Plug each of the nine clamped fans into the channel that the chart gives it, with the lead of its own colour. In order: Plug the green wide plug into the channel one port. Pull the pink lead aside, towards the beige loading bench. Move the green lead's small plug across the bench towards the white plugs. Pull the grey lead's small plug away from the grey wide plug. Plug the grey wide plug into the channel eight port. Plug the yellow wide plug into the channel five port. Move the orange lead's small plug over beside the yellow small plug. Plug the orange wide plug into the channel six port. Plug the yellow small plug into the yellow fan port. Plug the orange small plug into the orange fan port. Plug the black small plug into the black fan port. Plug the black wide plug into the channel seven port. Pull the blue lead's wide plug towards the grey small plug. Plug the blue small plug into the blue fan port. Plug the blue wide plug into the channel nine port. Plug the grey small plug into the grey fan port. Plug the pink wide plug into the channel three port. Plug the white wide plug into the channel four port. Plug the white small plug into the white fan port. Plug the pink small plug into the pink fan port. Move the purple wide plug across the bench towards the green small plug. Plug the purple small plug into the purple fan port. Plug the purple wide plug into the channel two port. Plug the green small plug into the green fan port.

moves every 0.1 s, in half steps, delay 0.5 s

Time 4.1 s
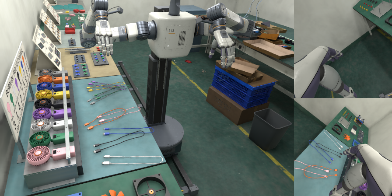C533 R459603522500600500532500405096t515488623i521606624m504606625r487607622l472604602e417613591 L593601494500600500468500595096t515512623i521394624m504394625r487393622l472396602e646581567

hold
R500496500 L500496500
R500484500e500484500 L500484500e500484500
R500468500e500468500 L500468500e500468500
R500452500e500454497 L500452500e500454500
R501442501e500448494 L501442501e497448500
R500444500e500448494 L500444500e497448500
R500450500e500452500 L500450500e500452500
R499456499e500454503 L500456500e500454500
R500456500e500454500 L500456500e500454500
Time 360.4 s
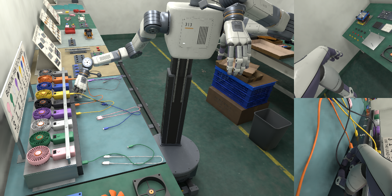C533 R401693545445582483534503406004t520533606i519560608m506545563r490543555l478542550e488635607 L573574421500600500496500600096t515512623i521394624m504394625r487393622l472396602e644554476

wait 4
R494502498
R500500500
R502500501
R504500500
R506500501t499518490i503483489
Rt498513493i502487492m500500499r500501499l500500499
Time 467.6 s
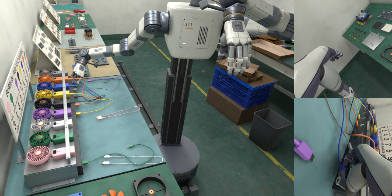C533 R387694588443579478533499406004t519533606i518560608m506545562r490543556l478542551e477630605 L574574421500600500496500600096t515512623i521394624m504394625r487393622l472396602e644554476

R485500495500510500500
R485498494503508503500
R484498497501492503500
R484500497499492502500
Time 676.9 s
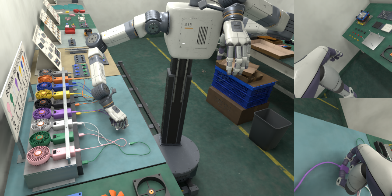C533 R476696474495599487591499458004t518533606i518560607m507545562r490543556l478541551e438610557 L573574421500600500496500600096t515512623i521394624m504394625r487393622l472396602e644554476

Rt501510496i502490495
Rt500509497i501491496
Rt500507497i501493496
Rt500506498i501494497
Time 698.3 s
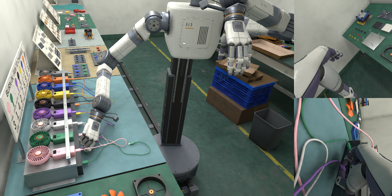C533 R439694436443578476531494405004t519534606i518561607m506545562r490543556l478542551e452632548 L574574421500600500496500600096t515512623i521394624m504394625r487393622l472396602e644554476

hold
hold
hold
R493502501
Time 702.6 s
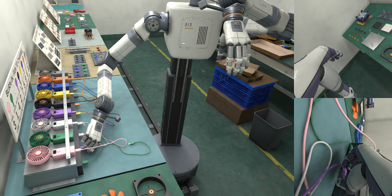C533 R441694437438576479532500405003t517533607i518560609m507543574r490540566l479539559e453632548 L573574421500600500496500600096t515512623i521394624m504394625r487393622l472396602e644554476

R499500502499500502500t503520487m500500497r500500497l501501498
R496500500498500504500t503521487m500500497r500500497l501500498
R491502500498500504500m500500497r500500497l500500498
R487502499m500500497r500500497l500500498
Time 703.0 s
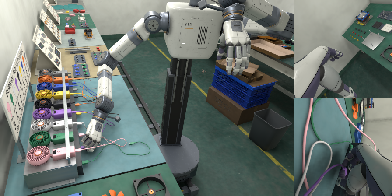C533 R441694437438576479532500405003t517532607i518559608m507543572r490540565l479540558e453632548 L573574421500600500496500600096t515512623i521394624m504394625r487393622l472396602e644554476

R485500500499500502500
R480500500m500500497r500501497l500501498
R480500500
hold
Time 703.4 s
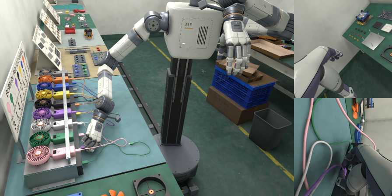C533 R441694437437575479532500405003t518532607i519558608m507543569r490540561l479540555e453633548 L573574421500600500496500600096t515512623i521394624m504394625r487393622l472396602e644554476

Rm500501498r499501499l500501499
hold
hold
Rt501521486m500501500r500502499l500500499
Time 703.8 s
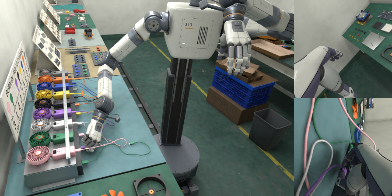C533 R440694437437575478533500405003t518532607i519558608m507543565r490540558l479541553e453633548 L574574421500600500496500600096t515512623i521394624m504394625r487393622l472396602e645554476

hold
hold
hold
R487500501
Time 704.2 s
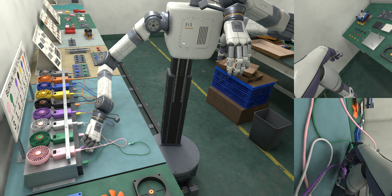C533 R440694437437574478532500405004t519532607i519558608m507544563r490541557l478542551e453633548 L573574421500600500496500600096t515512623i521394624m504394625r487393622l472396602e645554476

hold
R489500500t501521485i503480487
R492498499
R494498499
R494498498
R491498496500502500500
R490498493500506500500
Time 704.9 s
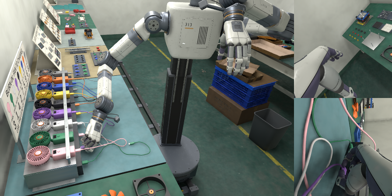C533 R440694437437574478532500405004t519533607i519559608m507545563r490543556l478542551e453633548 L573574421500600500496500600096t515512623i521394624m504394625r487393622l472396602e644554476

R487498494500502500500
R486498498500494500500
R486500498499494502500
R486500498499502502500
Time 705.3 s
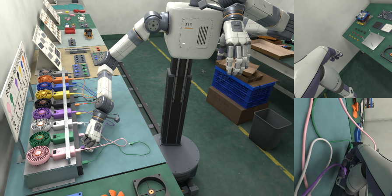C533 R440694437437574478532500405003t519533607i519559608m507545563r490543556l478542551e453633548 L573574421500600500496500600096t515512623i521394624m504394625r487393622l472396602e644554476

hold
hold
R486500498500500500500
hold
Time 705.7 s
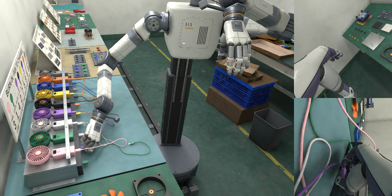C533 R439694436437575478533500406003t520533607i519559608m507545563r490543556l478542551e453632547 L573574421500600500496500600096t515512623i521394624m504394625r487393622l472396602e644554476

hold
R488500497
hold
R487500494
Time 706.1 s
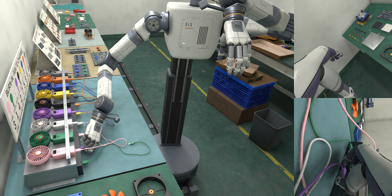C533 R439694436437574479532500405004t520533607i519559608m507545563r490543556l478542551e453633547 L574574421500600500496500600096t515512623i521394624m504394625r487393622l472396602e644554476

hold
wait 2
R494500499
R499500502
R502500501
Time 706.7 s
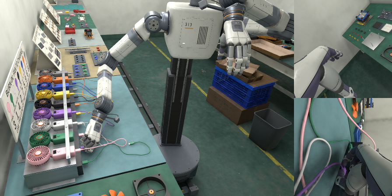C533 R439694436437574478532500405004t520533607i519559608m507545563r490543556l478542551e453633547 L573573421500600500496500600096t515512623i521394624m504394625r487393622l472396602e644554476

R506500502
hold
hold
R504498500
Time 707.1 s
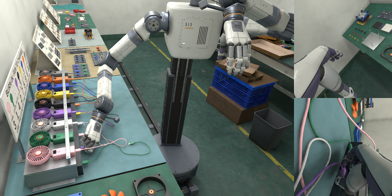C533 R439694436437574478532500405004t520533607i519559609m507545563r490543556l478542551e453633547 L573574421500600500496500600096t515512623i521394624m504394625r487393622l472396602e644554476

hold
hold
R500500500
R495500502
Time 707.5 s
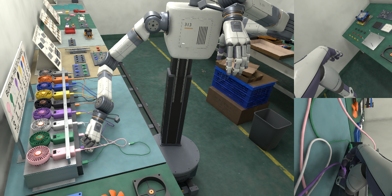C533 R440694436436574479532500405003t519533607i519559609m507545563r490543556l478542551e453633547 L573574421500600500496500600096t515512623i521394624m504394625r487393622l472396602e644554476

R493500501
R491500500t500517489i503483490
R496500500t500506497i501494497
R498500499t500499500i500501500
Rt500496501i500503500
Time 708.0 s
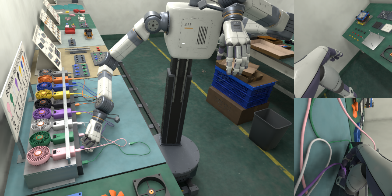C533 R440694436437574479532500405003t519533607i519559609m507545563r490543556l478542551e453633547 L573574421500600500496500600096t515512623i521394624m504394625r487393622l472396602e644554476

Rt500494501i500506500
Rt499491499i499510499m500499505r500498504l501498504
R500498500t499496499i499507499m500500506r500499503l500499503
Ri499503499m500500506r500498506l501498506
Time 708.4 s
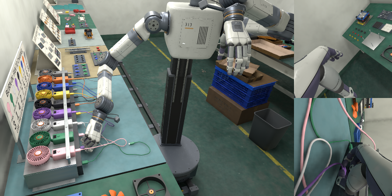C533 R440694436437574478532500405003t519533607i518559609m507545563r490543556l478542551e453633547 L573574421500600500496500600096t515512623i521394624m504394625r487393622l472396602e645554476

Rt499501500i499499500m500500506r500500504
Ri500499500m500499505r500500504l500500503
R510490502t499502499i500498499r500499504l500500503
R526468509t500507497i501494497m500499500r500499501l500500501
